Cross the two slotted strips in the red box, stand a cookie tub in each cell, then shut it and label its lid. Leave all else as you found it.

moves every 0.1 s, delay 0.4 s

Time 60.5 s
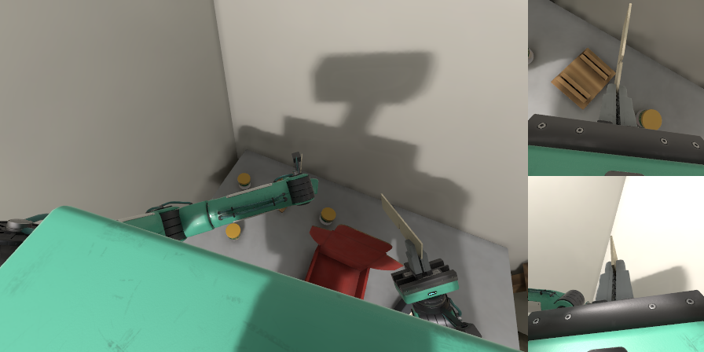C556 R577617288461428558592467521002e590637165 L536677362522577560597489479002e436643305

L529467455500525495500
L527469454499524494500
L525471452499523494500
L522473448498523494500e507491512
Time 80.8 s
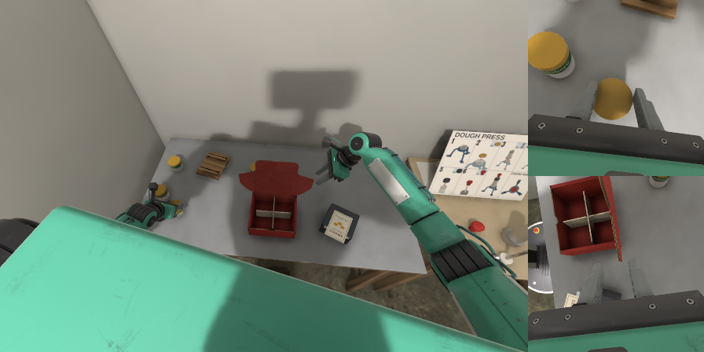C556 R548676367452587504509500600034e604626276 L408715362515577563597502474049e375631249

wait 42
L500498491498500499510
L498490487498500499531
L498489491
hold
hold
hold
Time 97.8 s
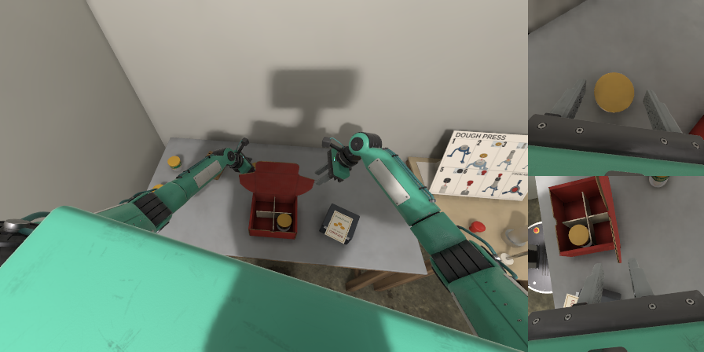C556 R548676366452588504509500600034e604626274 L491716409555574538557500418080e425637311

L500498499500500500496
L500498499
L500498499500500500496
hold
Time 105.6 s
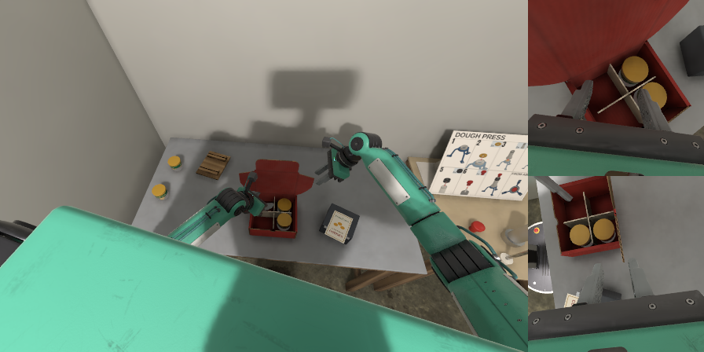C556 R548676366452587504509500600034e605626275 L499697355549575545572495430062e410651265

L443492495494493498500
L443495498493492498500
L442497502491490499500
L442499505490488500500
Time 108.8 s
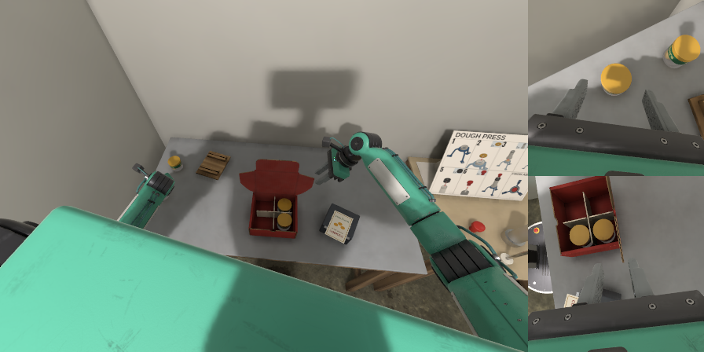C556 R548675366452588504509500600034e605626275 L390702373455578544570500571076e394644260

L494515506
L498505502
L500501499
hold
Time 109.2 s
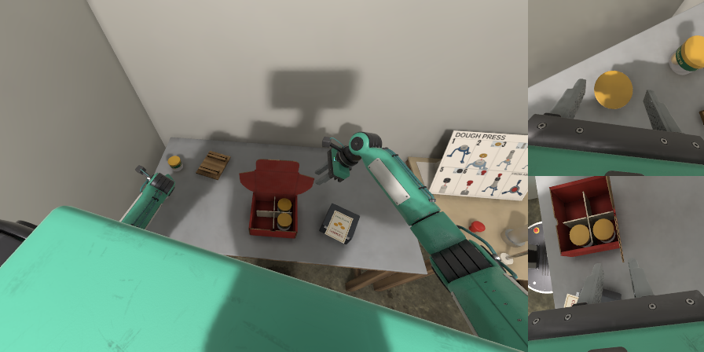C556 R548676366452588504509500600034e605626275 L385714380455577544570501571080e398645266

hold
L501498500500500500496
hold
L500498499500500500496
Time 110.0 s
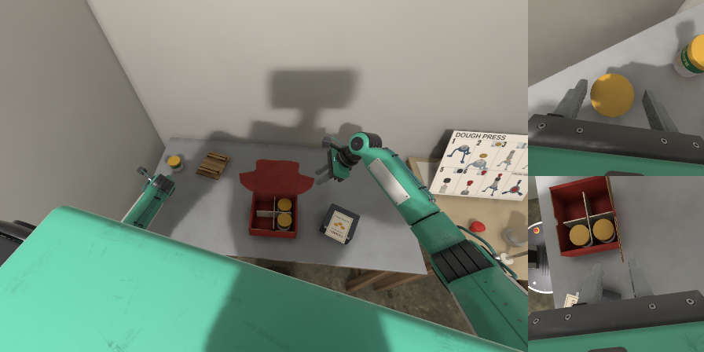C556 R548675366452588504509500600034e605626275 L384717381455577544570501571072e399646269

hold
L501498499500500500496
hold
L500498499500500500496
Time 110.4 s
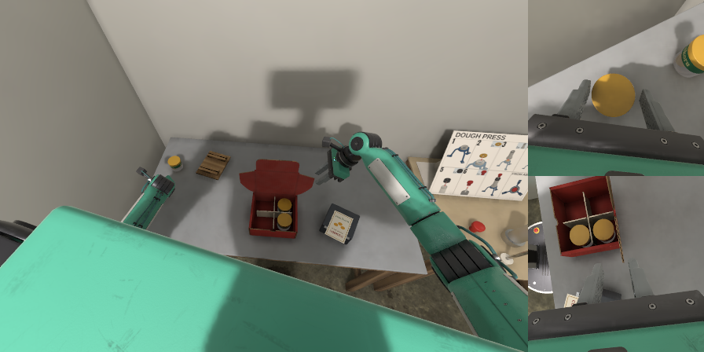C556 R548675366452588504509500600034e605626275 L384717381455577545570500571064e399646269

hold
L500499499500500500496
hold
hold
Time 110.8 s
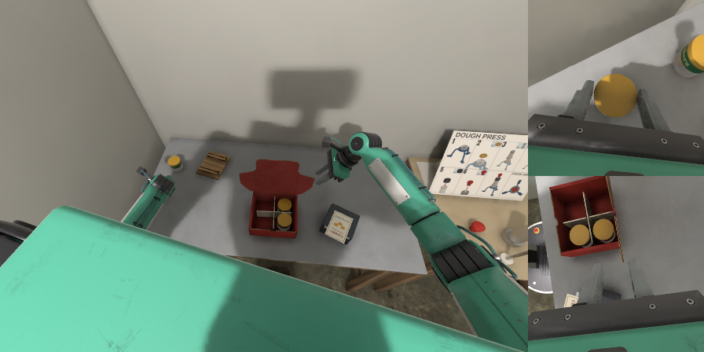C556 R548675366452588504509500600034e605626275 L384717381455577544570500571057e399646269

hold
hold
hold
L500499498
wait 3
L505477497e493496496
L512456495e488495491
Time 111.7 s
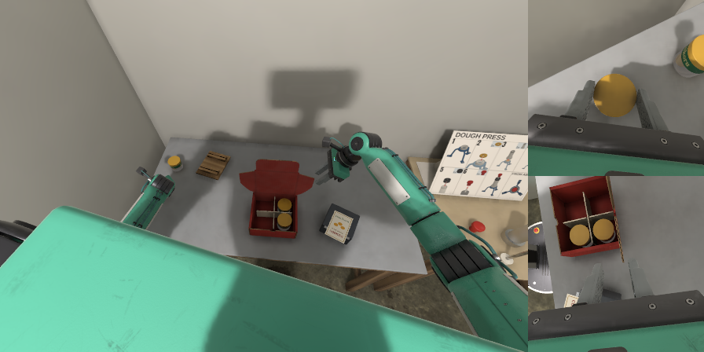C556 R548675366452588504509500600034e605626275 L384717381455577544570500571057e399646269

L526453490500501500500e493498487
L539463484500502500500e503503486
L547470481500503501500e510506486
L549474481500503501500e513507489
L551478481500503500500e515508491
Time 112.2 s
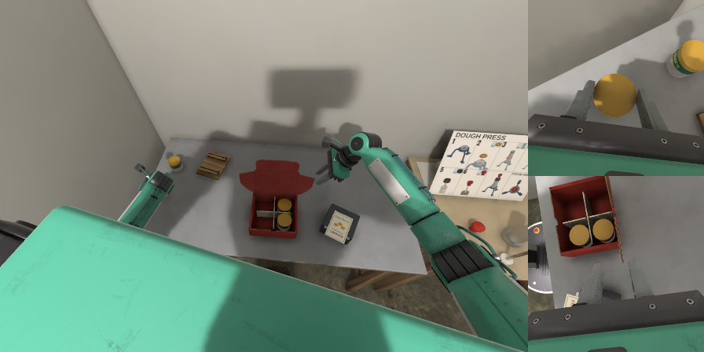C556 R548676366452588504509500600034e605626274 L386709380455578544570500571057e396645266

L550479482e517508493
L552481480500502500500e520509494
L553483480500503500500e522509495
L553486480500503500500e524509495
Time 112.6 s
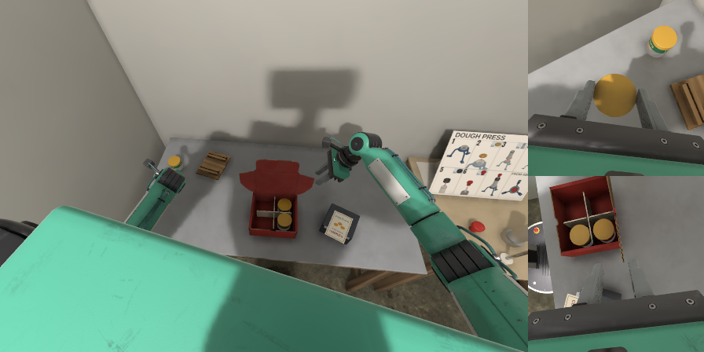C556 R548676366452588504509500600034e605626275 L404696373456577546573501568057e398647260

L553488480501503500500e525509496
L553491480500503500500e527509497
L553493480500503500500e529508497
L554496480500503500500e530507497
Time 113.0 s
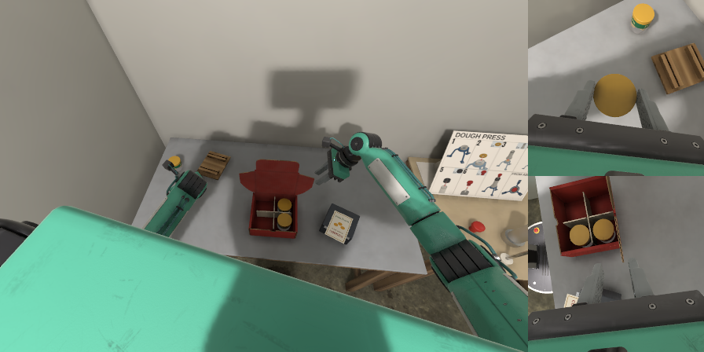C556 R548676366452588504509500600034e605626275 L426688365458578547575500566057e406650256

L554499479500503500500e531506497
L554501479500503500500e531506497
L554503479500503500500e532505497
L553506479500503500500e532504497
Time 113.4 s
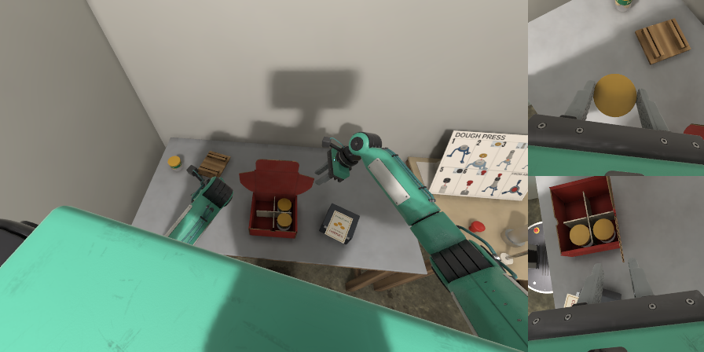C556 R548676366452588504509500600034e605626275 L448684357461578549578500562057e417653254

L552508480500503500500e532502497
L552511480500503500500e532501497
L552513480500503500500e532500497
L551516480500503500500e531500498
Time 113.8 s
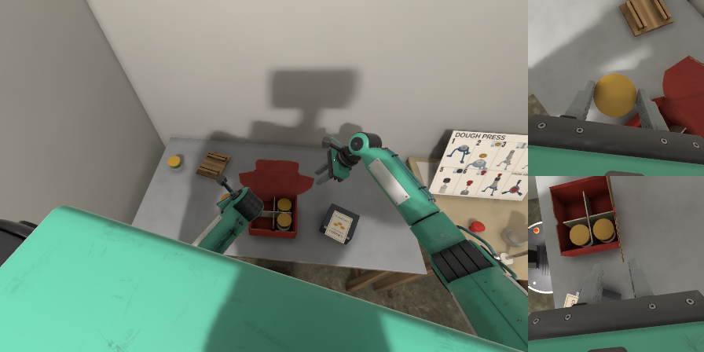C556 R548676366452588504509500600034e604626275 L470685348462577551581500559057e430656252

L547516481500503499500e529499499
L528510488
L510503495
hold
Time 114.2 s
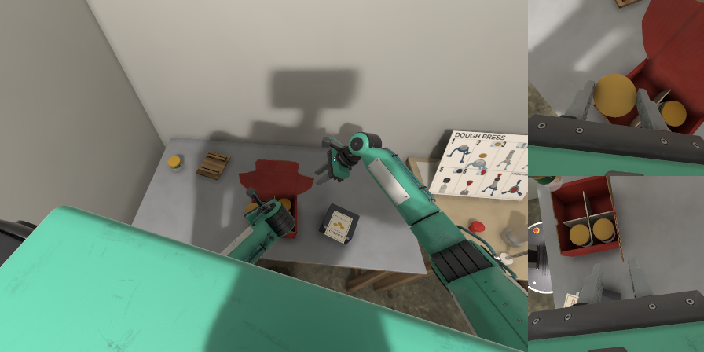C556 R548676366452587504509500600034e604626275 L492690340464577552583501556057e443657250

hold
hold
hold
L498500500
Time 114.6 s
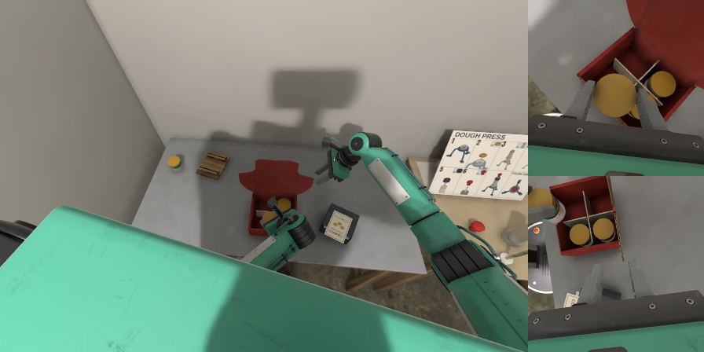C556 R548676366452587504509500600034e604626275 L505695335466577553584500554057e450656250

L497500500
hold
hold
hold
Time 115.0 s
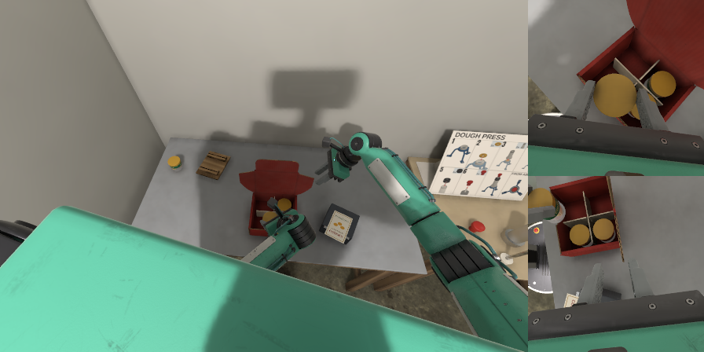C556 R548676366452587504509500600034e604626275 L506695335466578553584500554057e451656250

L491499513
L483500525
L483505525
L489510516
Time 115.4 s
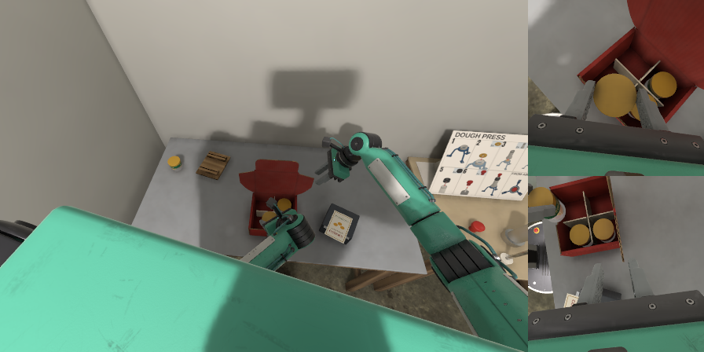C556 R548676366452587504509500600034e604626275 L505695335466578553584500554057e450656250

L494517507
L498523501
L500529499
L500531499e500500505
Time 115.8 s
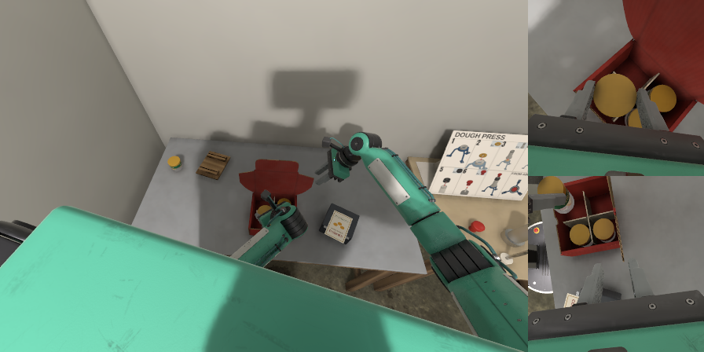C556 R548676366452587504509500600034e604626275 L500696343466578553584500554057e448656254

L499529499e500500506
L499523499e501500505
L500515499
L500508499500500500510
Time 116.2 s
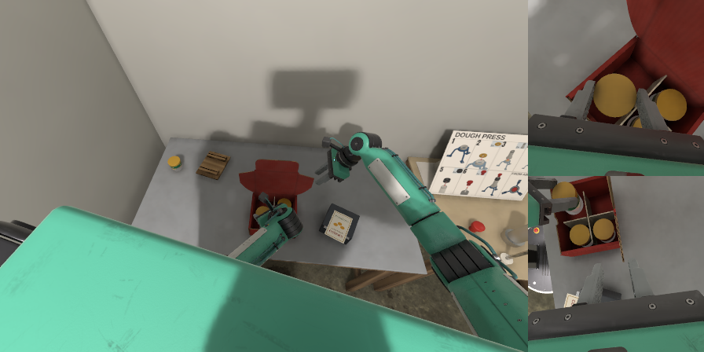C556 R548675366452587504509500600034e604626275 L499705345466577553584500554057e448656255

L500503498500500500505
hold
L499500499
hold
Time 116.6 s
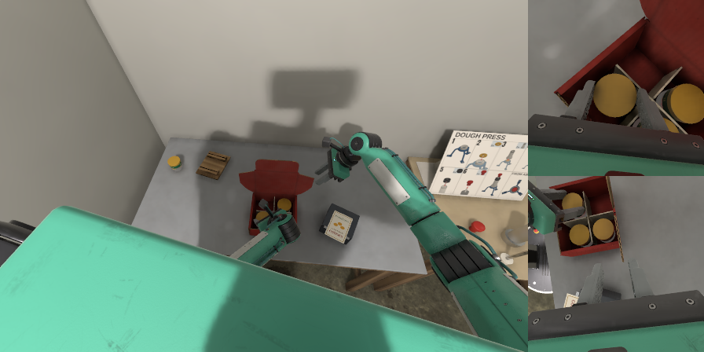C556 R548676366452587504509500600034e604626275 L499716345466578553584500554057e448656256

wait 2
L499484499
L498469499
L489462498
L477465498500498500500
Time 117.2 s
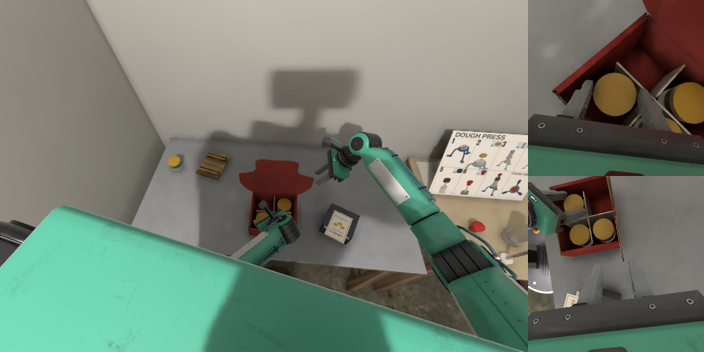C556 R548675366452587504509500600034e604626275 L499717345466578553584500554062e448656257

L461478503501497500500e475500497
L449490511501497501514e467499502
L444497517501497501500e466498505
L444498520501496501500e469498507
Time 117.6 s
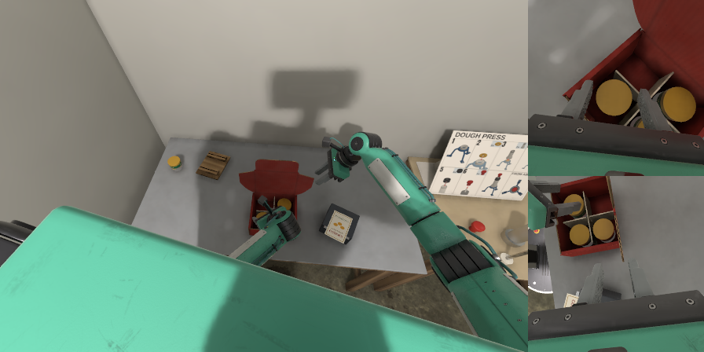C556 R548675366452587504509500600034e604626275 L497707345466578553585500553062e446656255

L446497523501496500500e471497509
L447497525501497500500e473496511
L448496526501497501500e475495513
L448497528501497501500e477495516
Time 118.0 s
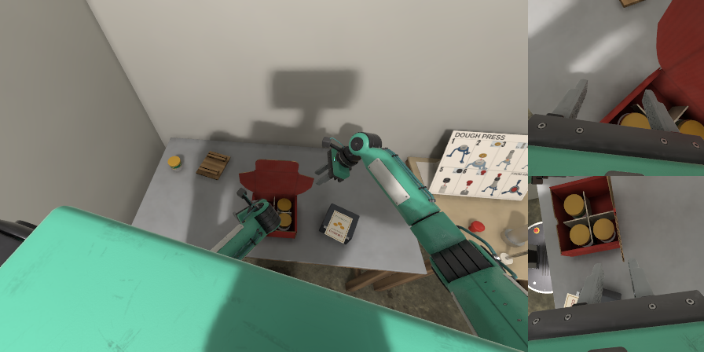C556 R548676366452587504509500600034e604626275 L479701349464577552582500557076e434656254

L451497530500497501500e480494519
L453497532500497500500e482494522
L454496534501496500500e484493524
L455496535501497501500e486493525
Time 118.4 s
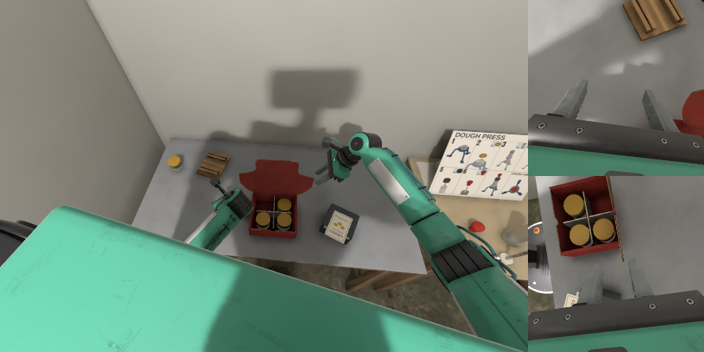C556 R548676366452587504509500600034e604626275 L456700360461576551579500561076e422655257

L456496536501497501500e488492528
L458496538501497500500e490491530
L459496540501497500500e493490533
L461497540500497500500e495489535
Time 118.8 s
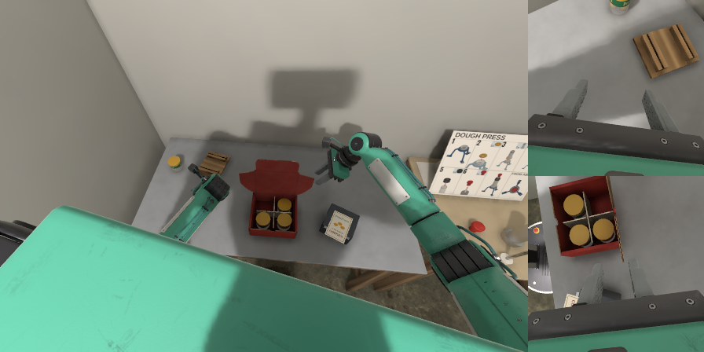C556 R548676366452588504509500600034e605626275 L436699374458576550576500565076e414652265

L462497542500498501500
L465498542501498501500
L467507539501498500500
L473517532
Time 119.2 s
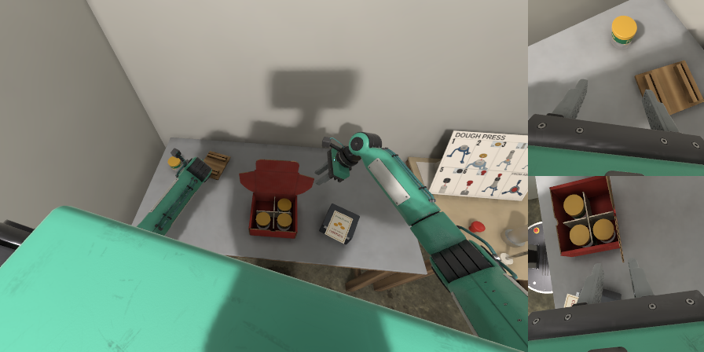C556 R548676366452588504509500600034e605626275 L418698390455575549573500568076e409648277

L485514518500499500500
L496504505
hold
hold
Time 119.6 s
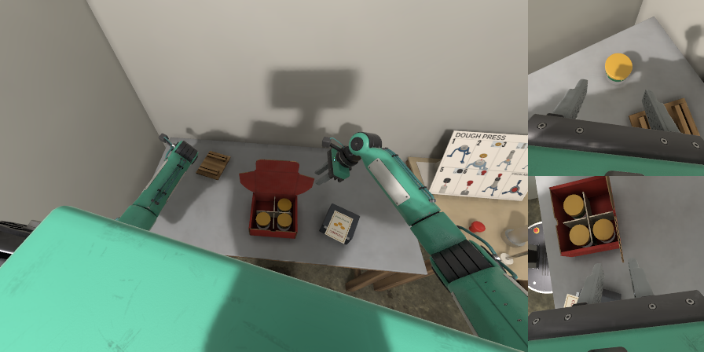C556 R548676366452588504509500600034e605626274 L402699408453574547571500571076e409643292

hold
hold
L502499499
L503499499
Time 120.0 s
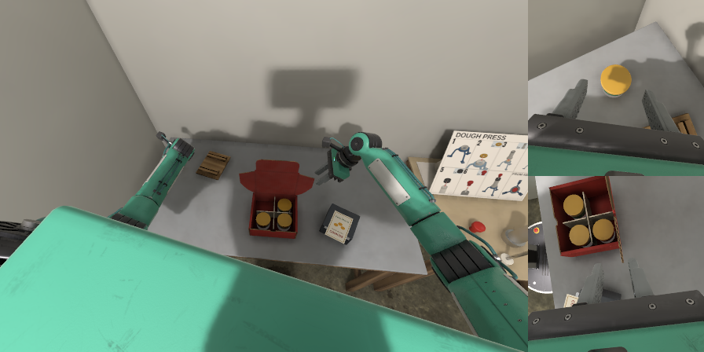C556 R548676366452588504509500600034e605626274 L398703413452574547570500571076e411641297

hold
hold
hold
L491515509501500500504
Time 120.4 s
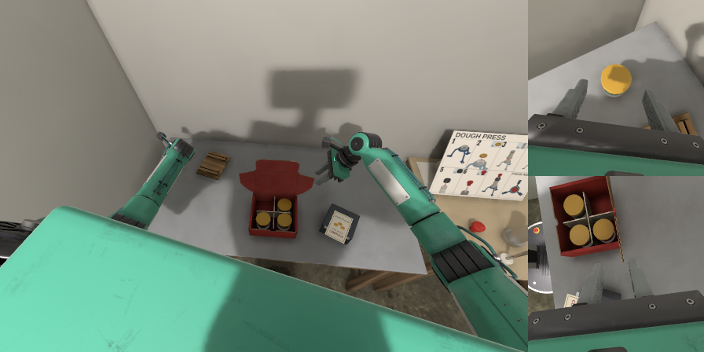C556 R548676366452588504509500600034e605626274 L398703413452574547570500571076e411641297

L483530519
L484532520
L489525514500501500500
L493514506
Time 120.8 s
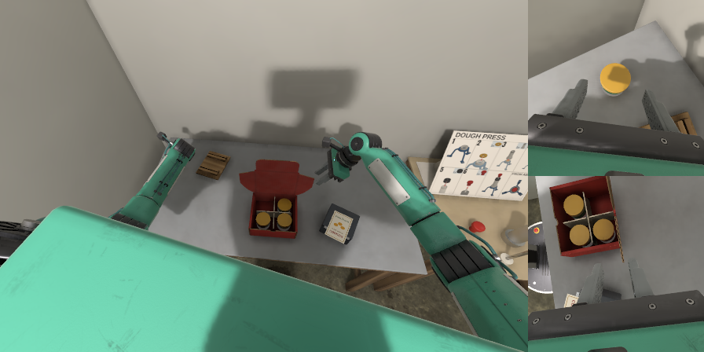C556 R548675366452588504509500600034e605626274 L399703413452574547570500571076e411641298

L497505501
L499500499
hold
hold
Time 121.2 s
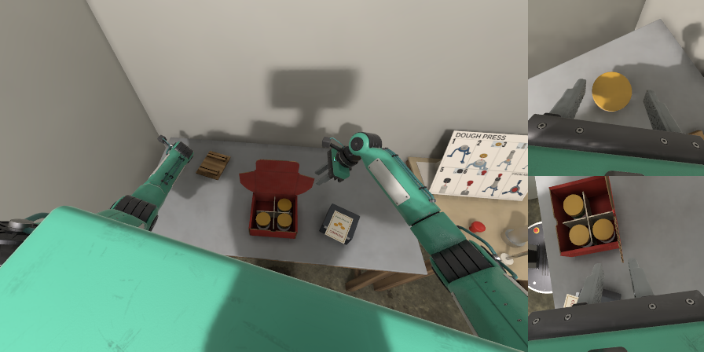C556 R548676366452588504509500600034e605626274 L392715421452574547570500571080e417636309

L501499499500500500496
hold
L501498498500500500496
hold
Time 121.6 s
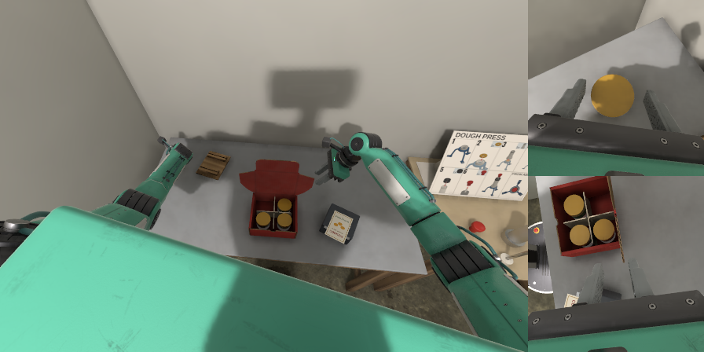C556 R548675366452588504509500600034e605626274 L391717422453574548571500571080e418634312

L500498498500500500496
hold
L500498498500500500496
hold
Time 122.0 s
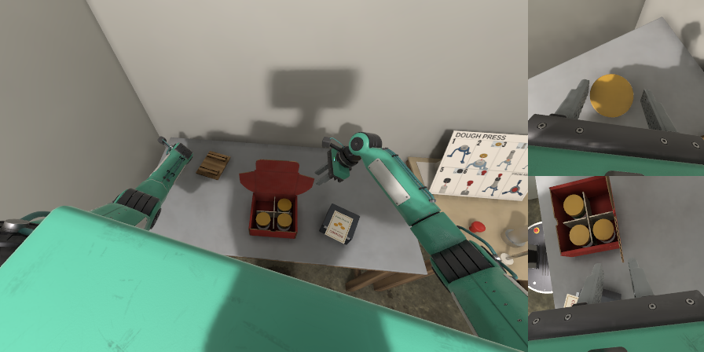C556 R548676366452588504509500600034e605626274 L391717422453574548571500571072e418634312

L501498498500500500496
hold
L501497499500500500496
hold
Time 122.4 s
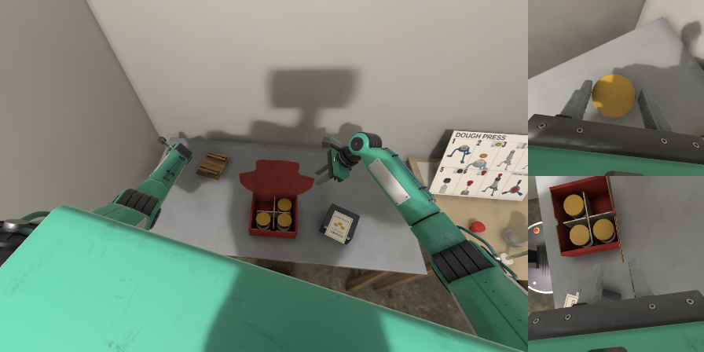C556 R548676366452588504509500600034e605626274 L391717422453574547571500571064e418634312

L500498499500500501496
L500498498
hold
hold
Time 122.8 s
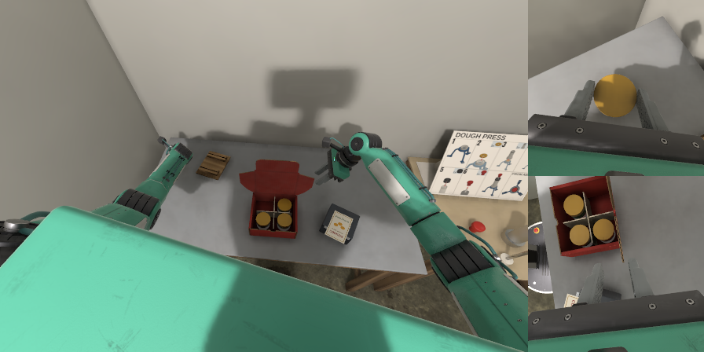C556 R548675366452588504509500600034e605626274 L391717422453574547571500571057e418634312

hold
hold
hold
L500497498
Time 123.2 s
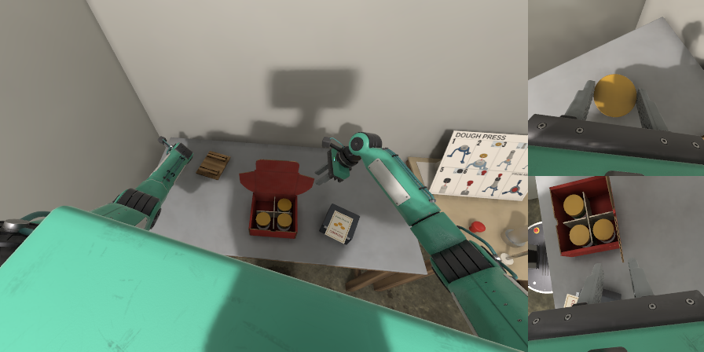C556 R548675366452588504509500600034e605626274 L391717422452574547571500571057e419634312

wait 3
L504477493
L508459484
L514463468e475517457
L521478456501500500500
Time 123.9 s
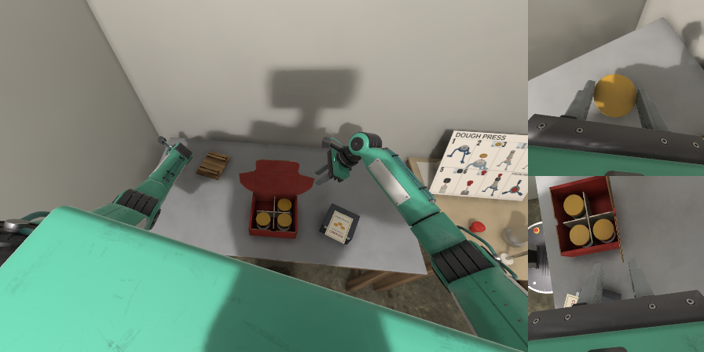C556 R548675366452588504509500600034e605626274 L391717422452574547571500571057e418635312

L527488450501501500500
L530490450
L532491452500501500500
L534491453
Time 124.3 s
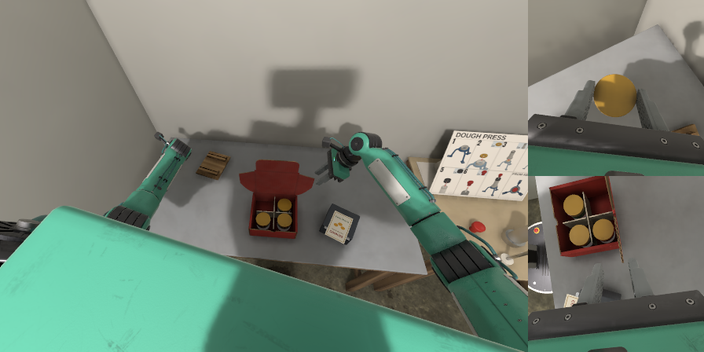C556 R548675366452588504509500600034e605626274 L394706415453574547571500571057e411640299

L536491454500501501500e502508467
L538491455500501501500
L540492458500501500500
L541493460500501500500
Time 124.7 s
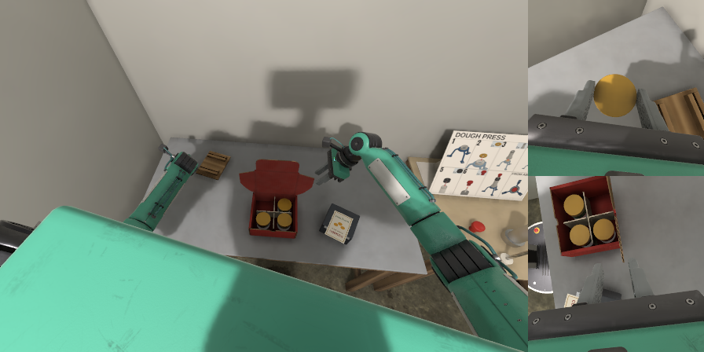C556 R548675366452588504509500600034e605626275 L406701395454574549572499570057e406646280

L544493462500502500500e514507478
L546493465e516507482
L547493468500501500500e521507486
L550494471500501500500e526507488
